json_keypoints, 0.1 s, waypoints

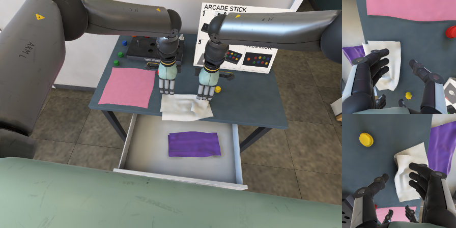R 600 -77 885, 0 1 -100, -100 1 0, 45, tips 0 -32 145, 23 30 146, 0 31 146, -23 30 147. L 612 90 880, 0 0 -100, 100 -1 0, 45, tips 0 32 145, 23 -30 147, 0 -31 147, -23 -31 146. Base. Head 8 60. Camera 123 9 1477, 49 7 -87, 14 -99 0
{"right": {"points": [599.7, -77.7, 1005.2, 632.7, -76.8, 885.3, 567.7, -76.4, 885.1], "thumb": [0.0, -31.9, 144.8], "index": [23.0, 30.5, 146.4], "middle": [0.0, 30.8, 146.2], "ring": [-23.0, 30.3, 146.7]}, "left": {"points": [612.7, 90.2, 1000.0, 644.6, 89.9, 879.9, 579.8, 90.2, 880.2], "thumb": [0.0, 31.9, 145.0], "index": [23.0, -30.2, 146.7], "middle": [0.0, -30.6, 146.6], "ring": [-23.0, -30.6, 146.3]}, "base": [0.0, 0.0, 0.000], "head": [0.139, 1.045]}

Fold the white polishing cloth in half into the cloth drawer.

{"right": {"points": [593.8, -80.7, 1001.8, 627.4, -79.9, 881.9, 561.5, -79.4, 881.6], "thumb": [0.0, -32.3, 144.8], "index": [23.0, 30.8, 146.5], "middle": [0.0, 30.9, 146.2], "ring": [-23.0, 30.6, 146.8]}, "left": {"points": [592.3, 89.8, 998.3, 641.1, 89.3, 880.7, 556.0, 89.8, 876.2], "thumb": [0.0, 43.9, 145.0], "index": [23.0, -42.4, 146.7], "middle": [0.0, -41.6, 146.6], "ring": [-23.0, -41.5, 146.3]}, "head": [0.137, 1.042]}
